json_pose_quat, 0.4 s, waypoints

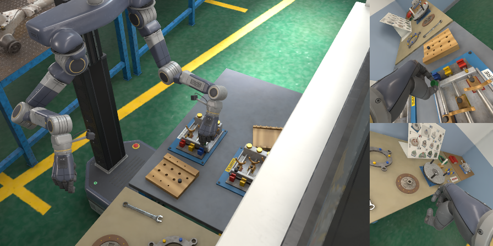R 356 -520 222, 0 0 -100, 67 -75 0, 10, tips 18 29 106, 18 65 108, 6 43 74, -10 40 66, -21 39 59. L 542 53 70, 0 0 -100, -22 97 0, 5, tips 17 -33 124, 15 -61 125, 7 -45 63, -10 -43 56, -22 -42 51. Base. Camera 1178 -913 1358, -43 56 -71, 80 60 -2
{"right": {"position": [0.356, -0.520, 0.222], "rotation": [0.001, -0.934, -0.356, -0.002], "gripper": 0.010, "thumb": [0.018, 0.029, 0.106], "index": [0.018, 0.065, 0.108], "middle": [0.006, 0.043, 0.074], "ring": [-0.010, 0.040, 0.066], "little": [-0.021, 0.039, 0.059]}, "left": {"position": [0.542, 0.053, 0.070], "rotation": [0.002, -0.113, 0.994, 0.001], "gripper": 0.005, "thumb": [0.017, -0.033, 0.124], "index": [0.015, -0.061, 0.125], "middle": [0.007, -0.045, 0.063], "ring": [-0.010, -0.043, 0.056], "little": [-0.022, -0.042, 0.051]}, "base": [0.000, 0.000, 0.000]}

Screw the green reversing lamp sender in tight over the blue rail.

{"right": {"position": [0.356, -0.521, 0.221], "middle": [0.006, 0.043, 0.073]}, "left": {"position": [0.541, 0.052, 0.071], "rotation": [-0.001, 0.017, 1.000, -0.001], "gripper": 0.000, "thumb": [0.020, -0.066, 0.108], "index": [0.023, -0.028, 0.107], "ring": [-0.010, -0.044, 0.056], "little": [-0.021, -0.042, 0.051]}}
